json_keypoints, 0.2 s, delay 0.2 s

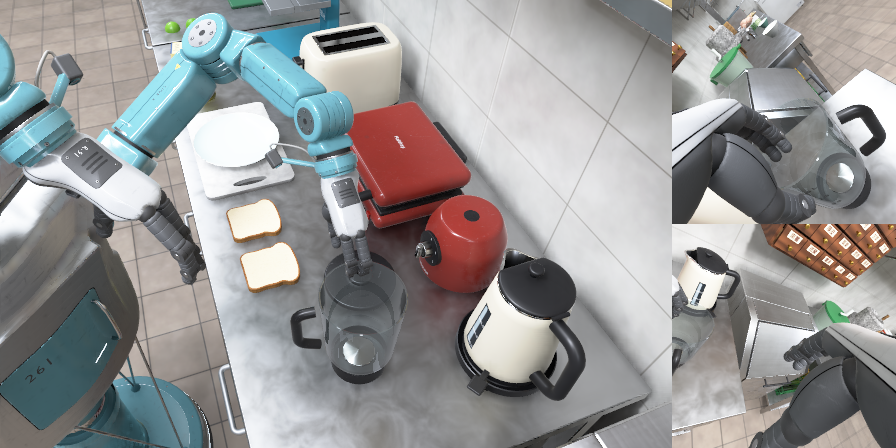R 407 50 458, 0 0 -100, 100 0 0, 96, tips 15 -12 123, 21 106 124, 4 106 125. L 527 295 227, 5 -4 -100, -75 66 -6, 51, tips 15 -14 124, 21 -80 125, 4 -80 125. Camera 732 -179 882, -28 60 -75, 91 42 0
{"right": {"points": [406.8, 49.5, 578.0, 348.7, 49.6, 458.0, 464.7, 49.6, 458.0], "thumb": [15.0, -12.0, 123.1], "index": [21.2, 105.6, 124.3], "middle": [4.0, 106.3, 125.3]}, "left": {"points": [522.0, 299.5, 347.3, 501.0, 318.1, 225.4, 554.0, 271.6, 229.6], "thumb": [15.1, -14.1, 124.3], "index": [21.1, -79.7, 125.1], "middle": [4.2, -79.9, 125.1]}}

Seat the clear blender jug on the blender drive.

{"right": {"points": [406.7, 49.7, 577.9, 348.7, 49.8, 458.0, 464.7, 49.7, 457.9]}, "left": {"points": [520.5, 300.9, 341.8, 505.6, 314.7, 219.8, 550.0, 275.1, 224.5], "thumb": [15.1, -19.1, 124.3], "index": [21.1, -74.7, 125.1], "middle": [4.2, -73.9, 125.1]}}
